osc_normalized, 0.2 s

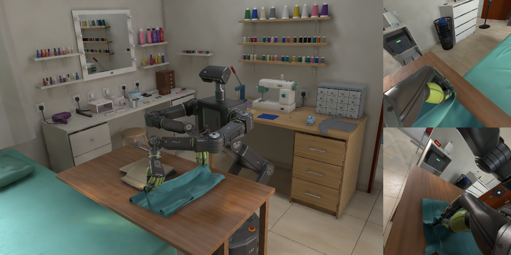R 276 132 864, 7 25 -97, 25 93 26, 0, tips 14 36 125, 23 51 126, 6 52 126, -13 47 122, -27 49 109. L 683 196 898, 40 -9 -91, -16 -99 3, 0, tips 13 -41 124, 23 -50 126, 3 -51 126, -12 -47 122, -28 -49 110. Base. Camera 1264 1335 1644, -57 -75 -34, -79 62 -5

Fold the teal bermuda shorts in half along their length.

[0.011, -0.049, -0.051, 0.010, 0.001, 0.001, 1.00, 0.000, 0.000, 0.000, 0.000, 0.000, 0.000, 0.000, 0.000, 0.000, 0.000, 0.000, 0.000, 0.000, 0.000, 0.000, 0.019, -0.086, -0.087, 0.000, 0.000, 0.000, 1.00, 0.000, 0.000, 0.000, 0.000, 0.000, 0.000, 0.000, 0.000, 0.000, 0.000, 0.000, 0.000, 0.000, 0.000, 0.000, 0.000, 0.000, 0.000]
